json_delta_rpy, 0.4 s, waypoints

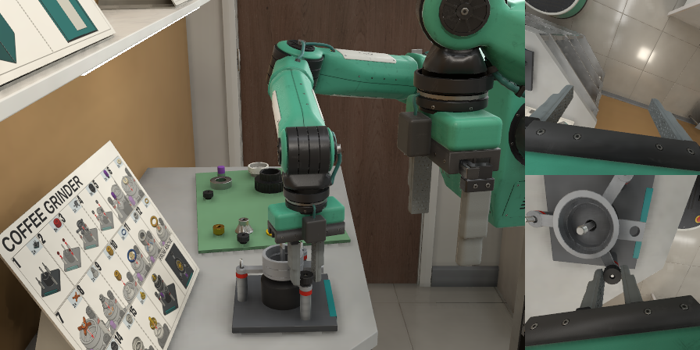R 501 233 974, 1 -1 -100, -99 -15 0, 24. L 430 559 1201, 0 0 -100, 0 100 0, 110. Camera 674 1087 1457, -12 -93 -34, -99 13 -3

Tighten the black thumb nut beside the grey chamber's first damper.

{"right": {"position": {"x": 0.0, "y": -0.8, "z": -1.0}, "rotation": {"roll": 0.0, "pitch": 0.1, "yaw": -0.7}, "grip": 0.36}, "left": {"position": {"x": -0.2, "y": -0.2, "z": 0.2}}}
